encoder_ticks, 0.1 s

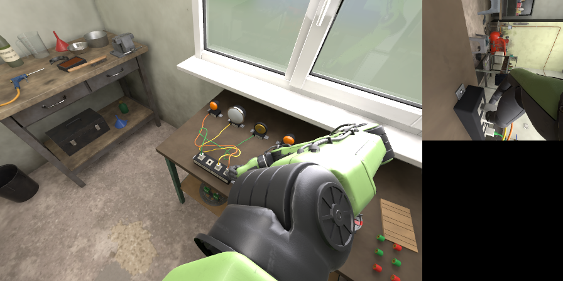R joints -53 63 81 49 -30, 265 -437 65, 83 -3 -55, 6 100 2, 5, tips 13 32 124, 16 59 125, 6 45 62, -10 43 56. Torso joints 777. Base. Head -54 50. Camera 94 -62 748, 37 -52 -76, -81 -58 0
1449,2764,2974,2603,1703,5,13,32,124,16,59,125,6,45,62,-10,43,56,777,0,0,2048,1428,2615

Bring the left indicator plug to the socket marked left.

1450,2759,2976,2593,1704,0,18,48,119,18,43,119,6,45,62,-10,43,56,776,0,0,2048,1428,2615
